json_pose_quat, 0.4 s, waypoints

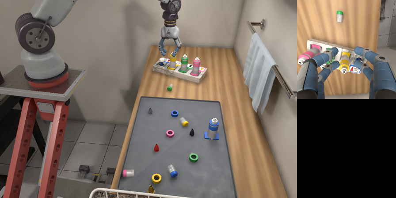R 586 -469 168, 1 -1 -100, 4 100 -1, 35, tips 18 -26 146, 18 26 146, -18 25 146, -18 -25 146. Base. Camera -582 -596 739, 78 17 -60, 20 -98 -1
{"arm": {"position": [0.586, -0.469, 0.168], "rotation": [0.007, 0.020, 1.000, -0.007], "gripper": 0.035, "thumb": [0.018, -0.026, 0.146], "index": [0.018, 0.026, 0.146], "middle": [-0.018, 0.025, 0.146], "ring": [-0.018, -0.025, 0.146]}, "base": [0.000, 0.000, 0.000]}

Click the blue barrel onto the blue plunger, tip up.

{"arm": {"position": [0.485, -0.526, 0.158], "rotation": [0.002, 0.322, 0.947, -0.008], "index": [0.018, 0.025, 0.147], "middle": [-0.018, 0.026, 0.147], "ring": [-0.018, -0.026, 0.146]}}
